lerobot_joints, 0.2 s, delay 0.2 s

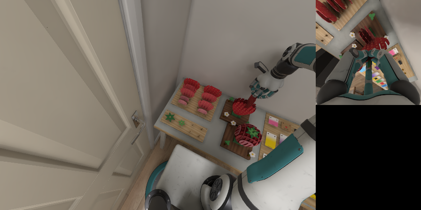R joints 4 24 98 -1 57 90, 607 -43 246, 2 -2 -100, -5 -100 2, 10, tips 0 -10 145, 10 -2 146, 7 12 146, -7 12 146, -9 -1 147. Torso joints 710. Base. Camera 1 219 831, 44 24 -87, 48 -88 0
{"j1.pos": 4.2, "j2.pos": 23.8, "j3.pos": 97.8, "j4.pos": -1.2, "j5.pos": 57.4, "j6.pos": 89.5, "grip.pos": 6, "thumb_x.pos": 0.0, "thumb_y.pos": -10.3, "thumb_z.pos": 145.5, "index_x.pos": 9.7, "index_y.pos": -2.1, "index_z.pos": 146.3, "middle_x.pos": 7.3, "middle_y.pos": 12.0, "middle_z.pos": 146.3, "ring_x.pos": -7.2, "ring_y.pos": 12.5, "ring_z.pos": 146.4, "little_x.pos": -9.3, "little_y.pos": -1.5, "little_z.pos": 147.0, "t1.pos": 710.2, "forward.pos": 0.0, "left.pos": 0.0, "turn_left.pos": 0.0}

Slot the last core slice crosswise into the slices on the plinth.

{"j1.pos": 4.3, "j2.pos": 25.7, "j3.pos": 98.6, "j4.pos": -1.2, "j5.pos": 54.6, "j6.pos": 89.5, "grip.pos": 0, "thumb_x.pos": 0.0, "thumb_y.pos": -8.0, "thumb_z.pos": 144.2, "index_x.pos": 7.8, "index_y.pos": 1.8, "index_z.pos": 144.5, "middle_x.pos": 5.4, "middle_y.pos": 6.7, "middle_z.pos": 144.4, "ring_x.pos": -5.5, "ring_y.pos": 7.8, "ring_z.pos": 144.2, "little_x.pos": -6.3, "little_y.pos": 3.3, "little_z.pos": 144.3, "t1.pos": 710.1, "forward.pos": 0.0, "left.pos": 0.0, "turn_left.pos": 0.0}
